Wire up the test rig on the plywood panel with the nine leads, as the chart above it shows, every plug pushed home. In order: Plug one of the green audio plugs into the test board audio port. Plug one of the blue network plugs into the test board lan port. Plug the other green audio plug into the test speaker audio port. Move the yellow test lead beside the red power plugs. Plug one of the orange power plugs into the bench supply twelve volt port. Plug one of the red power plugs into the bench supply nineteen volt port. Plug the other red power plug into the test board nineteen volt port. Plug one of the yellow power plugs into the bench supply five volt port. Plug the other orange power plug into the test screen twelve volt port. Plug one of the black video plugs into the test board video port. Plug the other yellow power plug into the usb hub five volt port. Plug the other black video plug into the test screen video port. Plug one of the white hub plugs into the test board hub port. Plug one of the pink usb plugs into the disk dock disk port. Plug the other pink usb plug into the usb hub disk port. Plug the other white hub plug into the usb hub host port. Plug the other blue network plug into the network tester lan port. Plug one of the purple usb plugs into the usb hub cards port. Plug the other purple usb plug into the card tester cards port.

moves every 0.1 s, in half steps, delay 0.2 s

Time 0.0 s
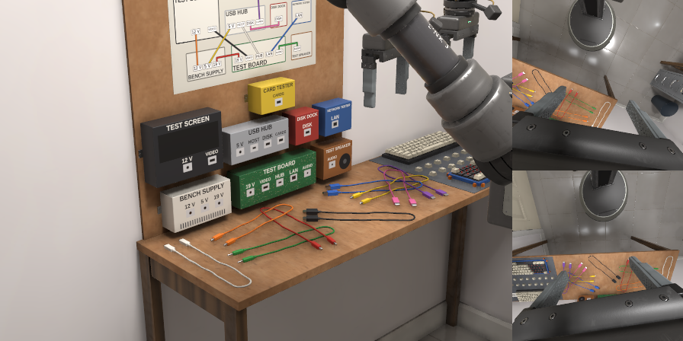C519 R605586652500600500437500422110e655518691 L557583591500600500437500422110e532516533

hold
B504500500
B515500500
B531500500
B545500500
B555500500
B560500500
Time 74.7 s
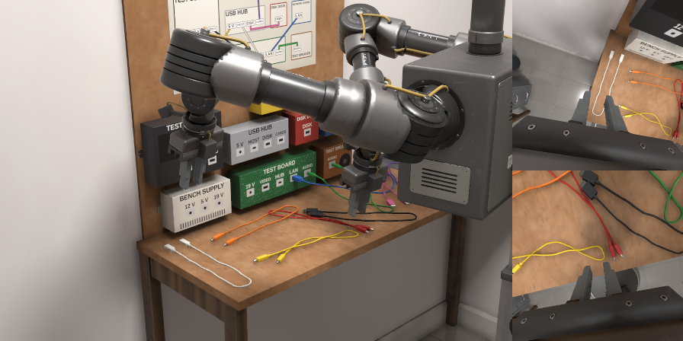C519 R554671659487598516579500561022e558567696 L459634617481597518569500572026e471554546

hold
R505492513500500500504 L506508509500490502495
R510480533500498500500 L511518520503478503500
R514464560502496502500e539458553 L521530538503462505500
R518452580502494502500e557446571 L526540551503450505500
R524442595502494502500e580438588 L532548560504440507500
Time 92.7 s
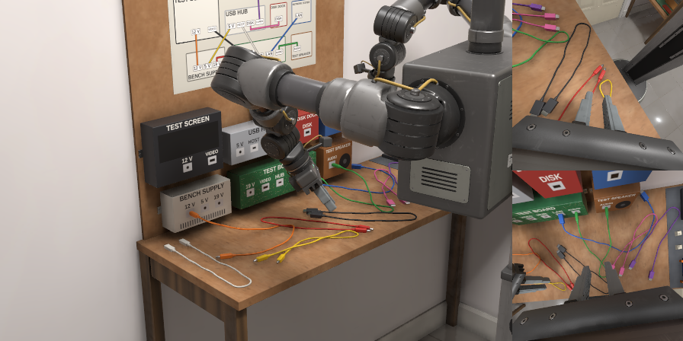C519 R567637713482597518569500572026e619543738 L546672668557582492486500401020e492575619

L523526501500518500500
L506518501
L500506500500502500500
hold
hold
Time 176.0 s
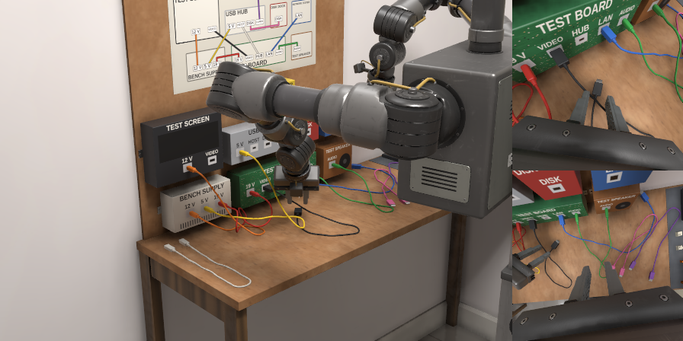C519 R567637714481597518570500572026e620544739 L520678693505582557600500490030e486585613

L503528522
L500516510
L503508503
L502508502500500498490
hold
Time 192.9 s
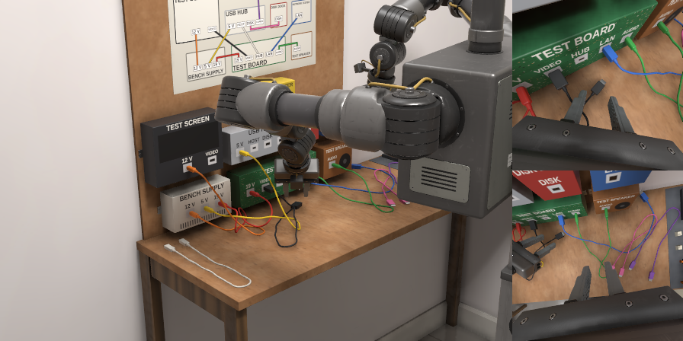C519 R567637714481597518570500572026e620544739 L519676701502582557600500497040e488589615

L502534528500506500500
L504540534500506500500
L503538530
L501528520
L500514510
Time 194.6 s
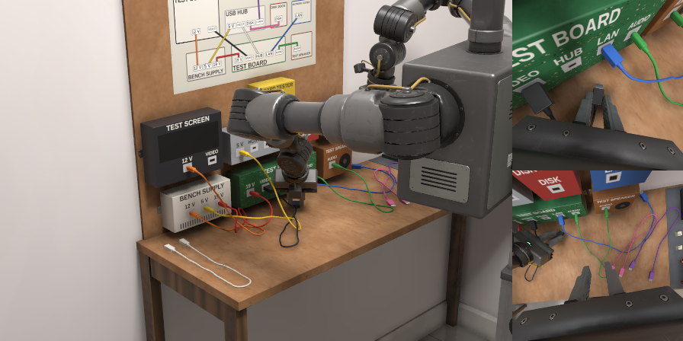C519 R567637714481597518570500572026e620544739 L520685709504582557600500492019e493597620

L500524500
hold
hold
hold
hold
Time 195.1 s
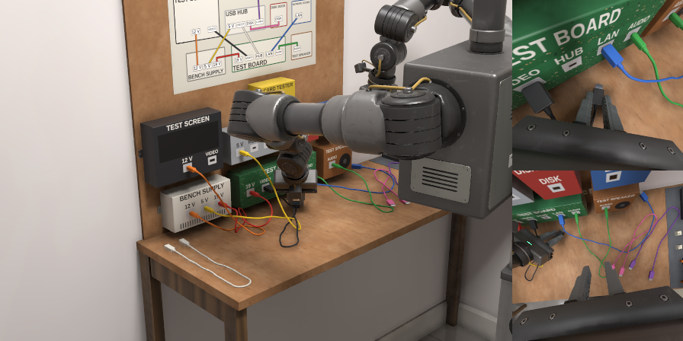C519 R567637714481596518570500572026e620544739 L520685709504581558600500493018e493598620

L498502502500500500500
hold
R498502502
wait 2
L500502500500500500510
L500502500500500500505
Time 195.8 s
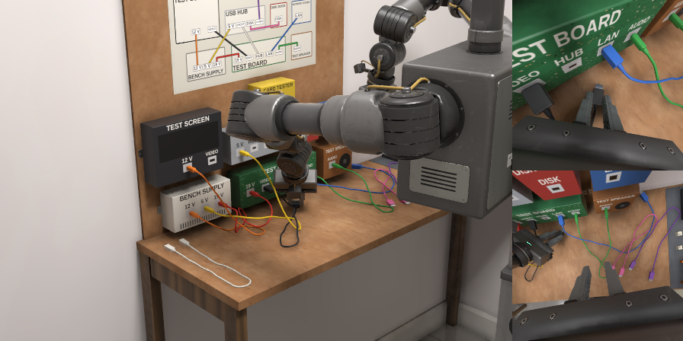C519 R567637714481597518570500572026e620544739 L520685710504581558600500493018e493598620

L500500500500500500493
L500498500500500500490
hold
hold
L500504500
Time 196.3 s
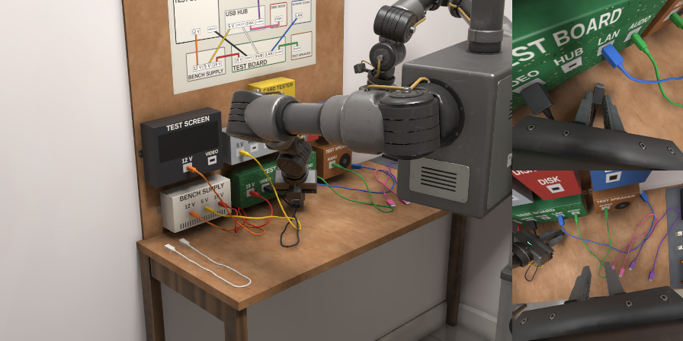C519 R567637714481597518570500572026e620544739 L520685710504581558600500493019e493598620

L500514500
L500518498
L500520498
hold
hold
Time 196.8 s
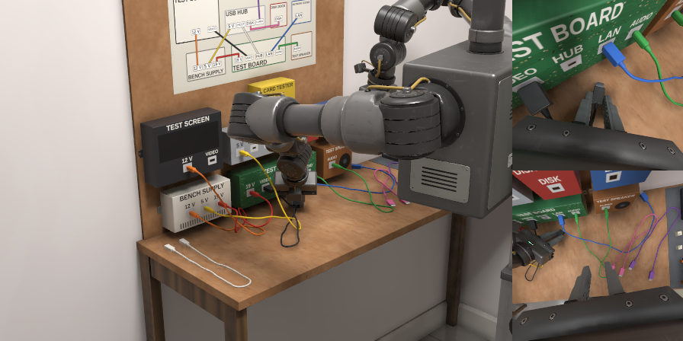C519 R567637714481597518570500572026e620544739 L520687710504581559600500493020e493599620

L500512500498500500490
L500512500498500500490
L500512500498500500490
hold
L498510500
L498492498
L499470496
L499432486500496500500
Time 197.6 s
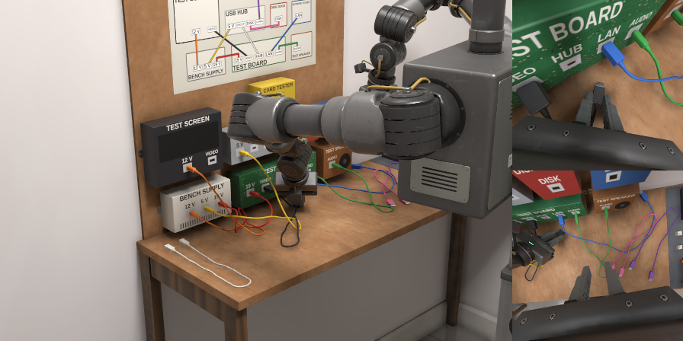C519 R567637714481597518570500572026e620545739 L520686709504581558600500492019e493599620

L497404468500490500500
L485388452500484498500
L471384443500478498500e464406459
L453386445500474500500
L443390449498472500500
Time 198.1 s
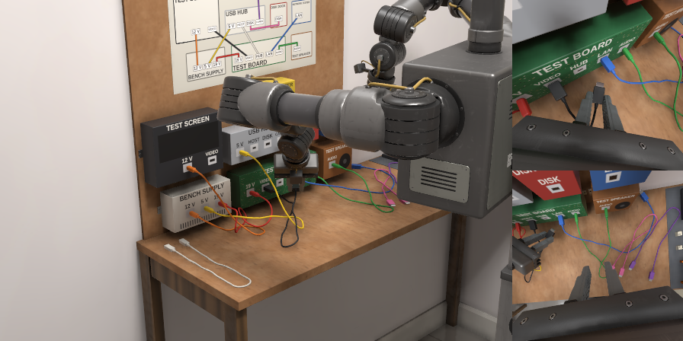C519 R567637714481597518570500572026e620545739 L517664701499581559600500502019e486583613

L437390451498470500500
L433392450500466500500
L421414440500462500500
L409446433500456498500
L397482425500452498500e480472447
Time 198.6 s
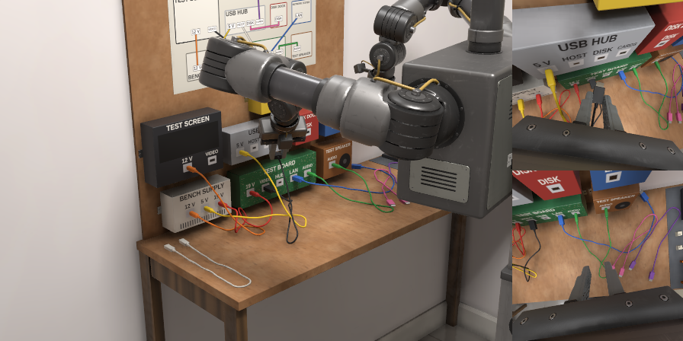C519 R567637714481597518570501572026e620545739 L501639689483581557596500528019e481563601

L392508424500450500500
L399528437498454500500
L410536457500462500500
L433534487500476500500
L457524510
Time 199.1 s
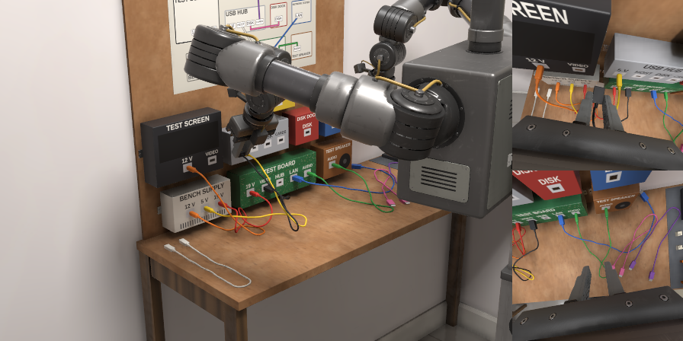C519 R567637714481597518570500572026e620544739 L477640673465581546578499562019e476562590

L481510517
hold
hold
hold
hold
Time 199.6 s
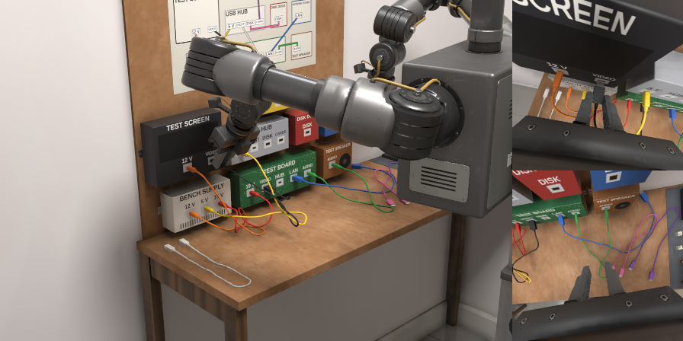C519 R567637714481597518570500572026e620544739 L472643675462581545575499566019e475565591

L498500502
L497498505
L496496509
L494496510
L492498510
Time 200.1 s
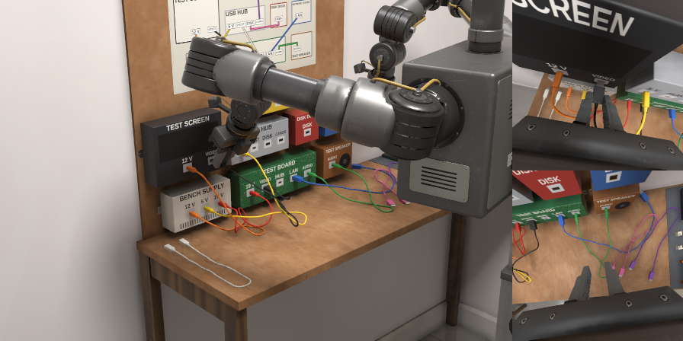C519 R567637714481597518570500572026e620544739 L471643675462581545576499565019e475565591

L488498511500500502500
L487498513
L485498516
L484498518
L480498521
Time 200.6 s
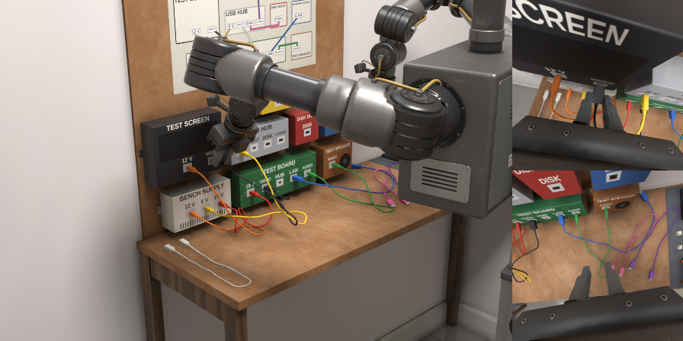C519 R567637714481597518570500572026e620544739 L470643676463582544576499565019e476565592

L479498523
L481498523
L477498526
L474498531
L495506505500500500500
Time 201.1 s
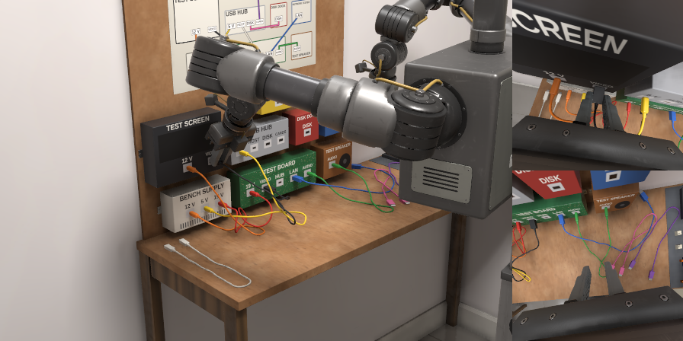C519 R567636713481596518570500572026e620544739 L470643677464583543576500565019e476565594

hold
hold
hold
hold
hold
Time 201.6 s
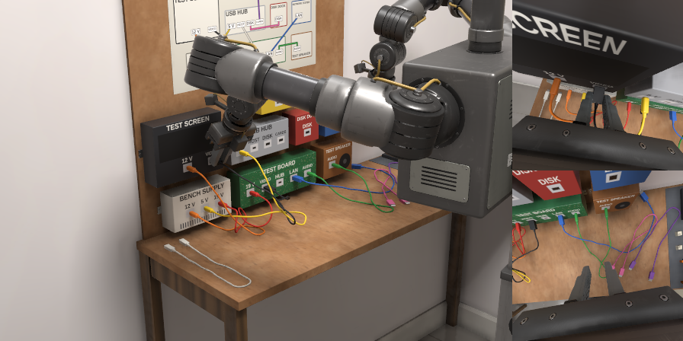C519 R567637714481597518570500572026e620544739 L470643677464583542576500565019e476565593

R497502503 L498502502500500500500
hold
hold
hold
L500500500
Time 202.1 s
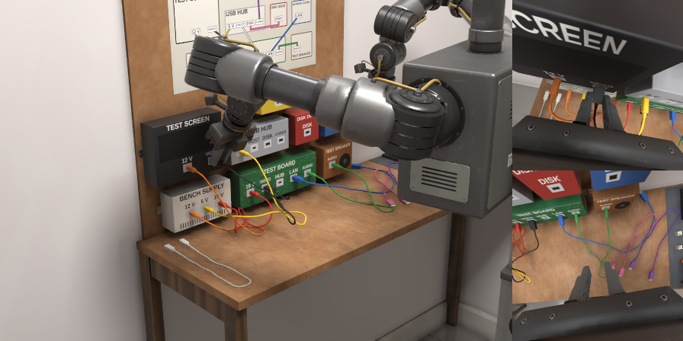C519 R567637714481597518570500572026e620544739 L470643677464583543576500565019e476565593

hold
hold
hold
L500500500500500500510
hold
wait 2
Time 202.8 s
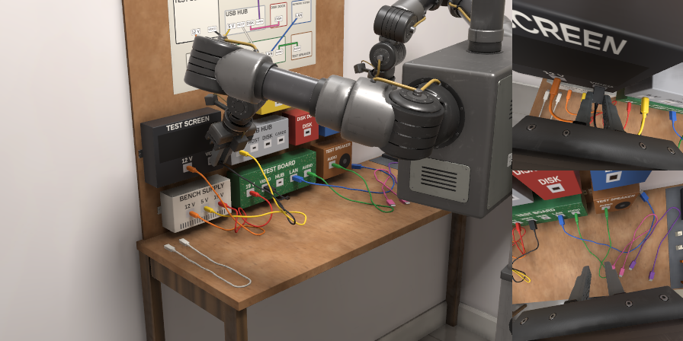C519 R567637714481597518570500572026e620544739 L470643677464583543576500565019e476565593

hold
hold
L502496498
L505484495
L505470485502502500500
L493456461504508501500
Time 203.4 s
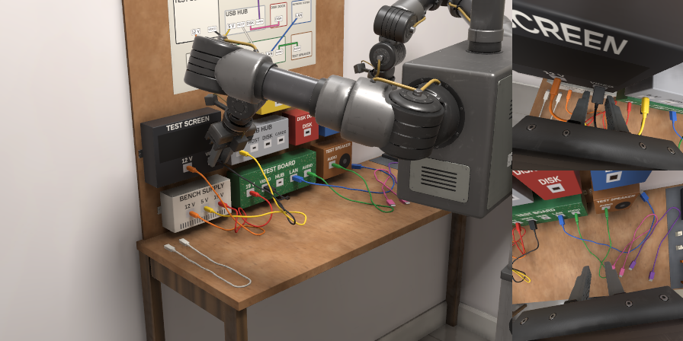C519 R567637714481597518570500572026e620544739 L470642676464583543576500565029e476564593

L476452432507518505500
L455454410510526508500
L442472400512532508500
L442504409512532508500
L450542425512526506500e482560369
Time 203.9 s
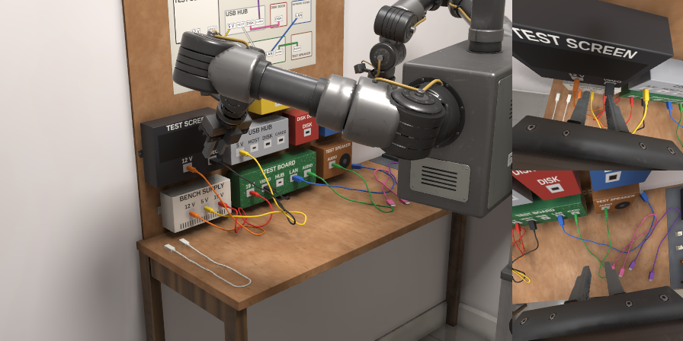C519 R567637714481597518570501572026e620544739 L463632661468578553585500552029e469562567

L465586457507518505500e489570425
L475614481505510503500
L483628496502506502500
L481632496502504502500
L483622496502504502500
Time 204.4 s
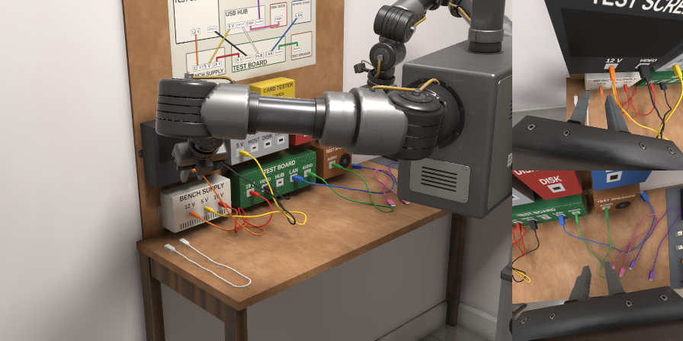C519 R567637714481597518570500572026e620544739 L455649650473574562592500540029e466580548

L487606497502504500500e502564508
L494576499502502500500
L498552500
L500524500
hold
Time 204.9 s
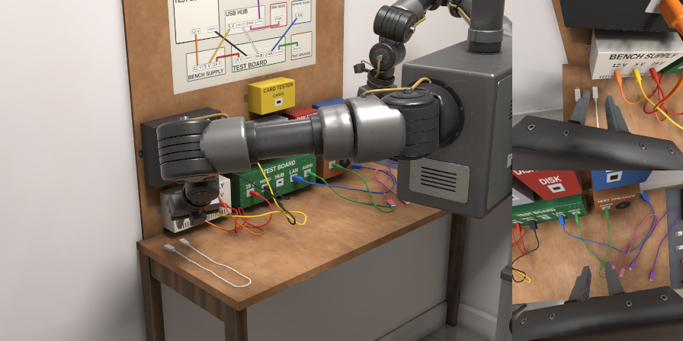C519 R566637714481597518570500572026e620544739 L452674649475573563593500537029e466594549

hold
L498502502
L496510509500502500500
L494520518500504500500
L491532525500504500500
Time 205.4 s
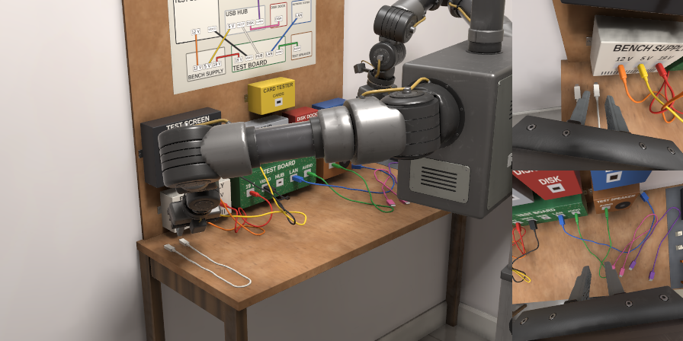C519 R567637714481597518570500572026e620544739 L451677650475573564593500537029e466596550

L489538531500504500500
L488534529
L493524522
L496512511
hold
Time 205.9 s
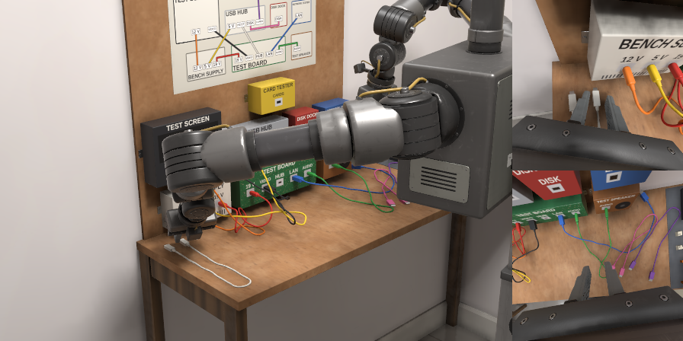C519 R567637714481597518570500572026e620544739 L449685657477573564594500534029e467601558

hold
L502500500500500500483
L500500500
hold
hold
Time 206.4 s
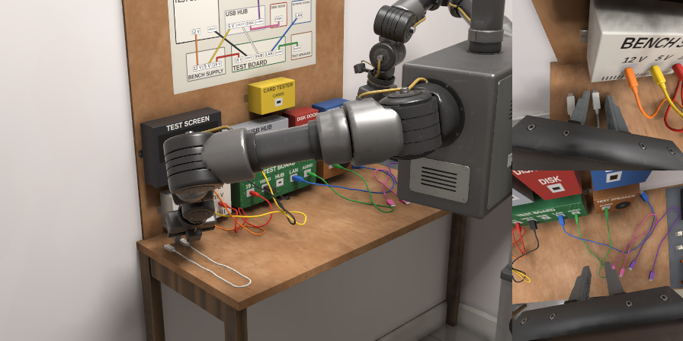C519 R567637714481597518570500572026e620544739 L449685657477573564594500535014e467601558

hold
L500508500
L500514500
L502516500
L500516500
hold
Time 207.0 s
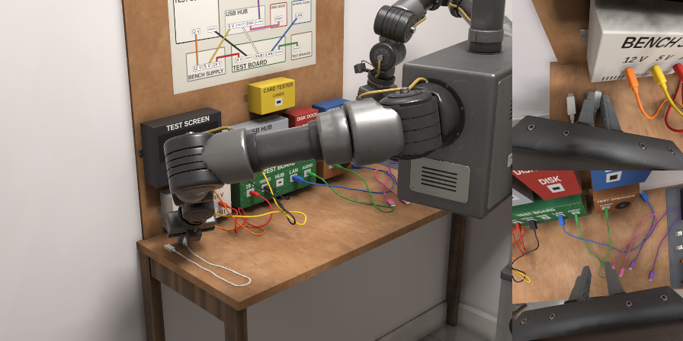C519 R567637714481597518570500572026e620544739 L449686657476573564594500535013e467602558

hold
hold
L500512500498500500494
L500512500498500500494
L500512500498500498494
hold
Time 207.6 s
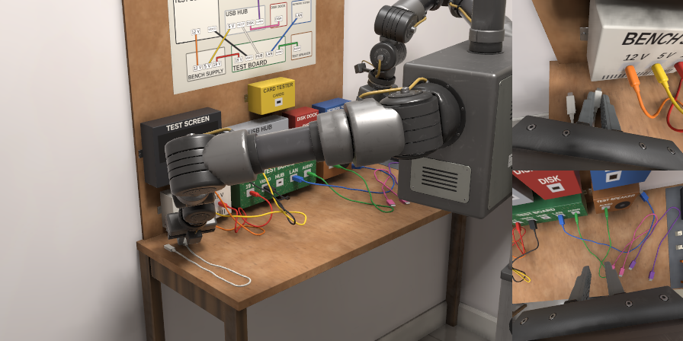C519 R567637714481597518570500572026e620545739 L449686657476572565594500535012e467603558

L500508498
L505496487
L514476472498500498500
L532448450487500495500
L548430432477498491500e491418469
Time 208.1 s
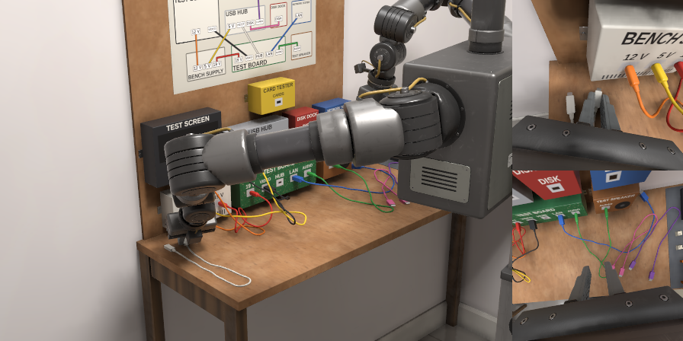C519 R566637714481597518570500572026e620545739 L450685655476573564594500535012e467601556

L571430416469492489500
L590446411466488487500
L606460426471488488500
L613470447479488490500
L625480481488490494500e501464576
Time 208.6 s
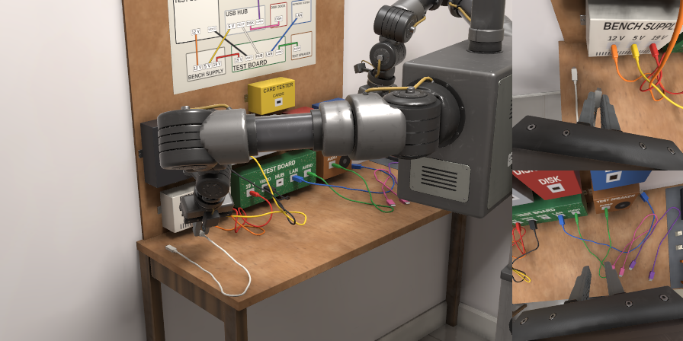C519 R567637714481597518570500572026e620544739 L468671636480587545591500541012e466584550

L636488510493490497500
L644492526496492499500
L643494531498492498500
L640494536500492500500e570464706
L635494543500490500500
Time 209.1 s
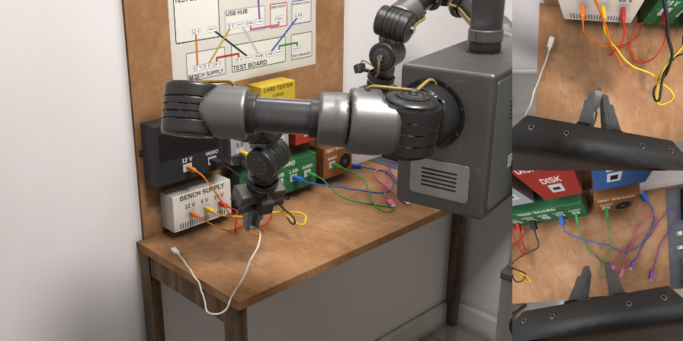C519 R567637714481597518570500572026e620544739 L500668637479590539588500547012e469577579

L620494565500490500500
L607494588500488500500e632458665
L596494603500488500500e629460630
L588492607500490500500e620470602
L556484608500490498500e575486557
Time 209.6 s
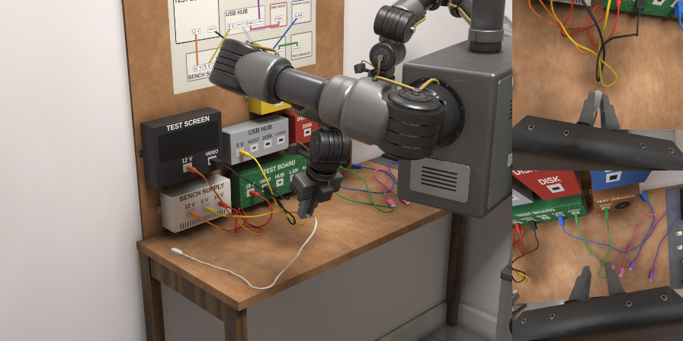C519 R567637714481597518570500572026e620544739 L526666652476590537584500554012e497567623

L516476613502492500500
L472484619507492503500e506516509
L446506623512492508500
L435520628520492514500
L435522626527494520500e517558519
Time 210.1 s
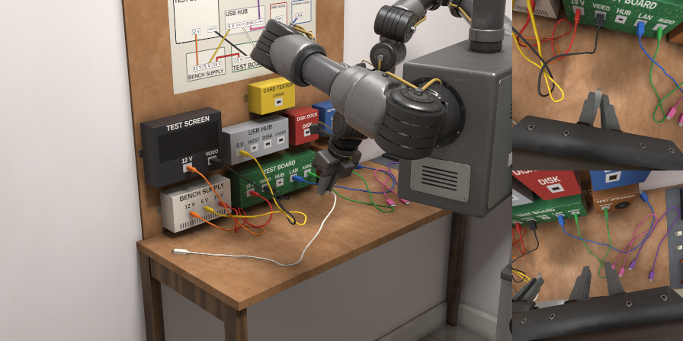C519 R567637714481597518570500572026e620544739 L531664683471588537579500561012e508568632

L439528617530494524500e512588516
L441532600530496522500e502602508
Re502500498 L449532571520496516500e500580500
L461522544
L476508522503500503500
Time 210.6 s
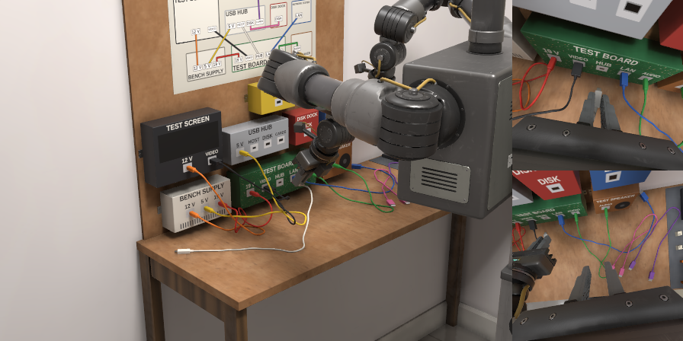C519 R567637714481597518570500572026e621545738 L517671709456574551576500565012e511587635

L491508506
hold
hold
hold
hold
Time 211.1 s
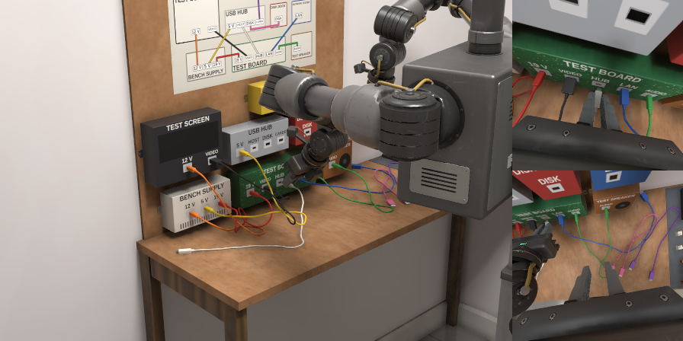C519 R567637714481597518570500572026e620544739 L514672712455572552576500565012e511589635

hold
L496500501
L493500506
L490500509
L490500509
L492500508
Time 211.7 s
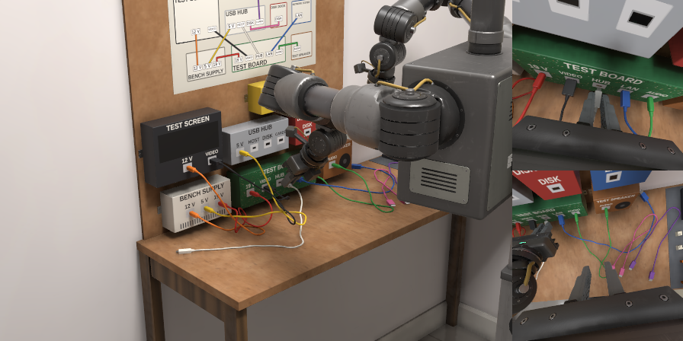C519 R567637714481597518570500572026e620544739 L513672713455572552576500565012e511589635

L490498509
L488498511
L487498515e495512497
L484498518e493516495
L482498521e495518495
